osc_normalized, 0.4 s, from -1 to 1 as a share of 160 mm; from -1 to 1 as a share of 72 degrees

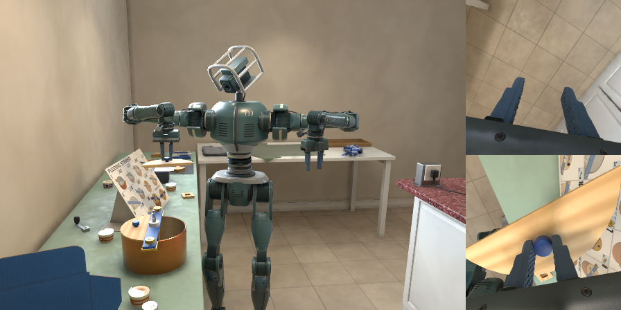R 387 -268 280, -1 -1 -100, 19 -98 1, 23. L 347 365 256, 0 1 -100, -54 84 1, 49. Base. Camera 1938 261 654, -96 -15 -22, -15 99 1

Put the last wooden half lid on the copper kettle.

[0.086, 0.551, -0.299, -0.003, 0.001, -0.227, 1.00, 0.000, 0.000, 0.000, 0.000, 0.000, 0.000, 0.12, 0.000, 0.000, 0.000]
